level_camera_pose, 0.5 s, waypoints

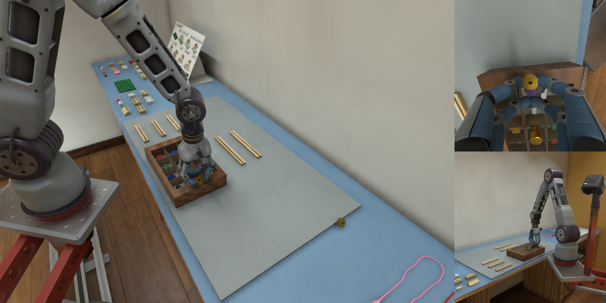R -98 563 565, -1 100 0, -88 -1 -47, 20, tips 18 -17 147, 18 18 146, -18 6 143, -18 -7 143. Base. Camera 1402, 0 63 77, 100 0 0
R476641391499600500412499453020t500500500i500500500m500500500r500500500 B500500500

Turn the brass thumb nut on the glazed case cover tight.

R476641391499600500411499455022t500499500i500501500m500501500r500499500
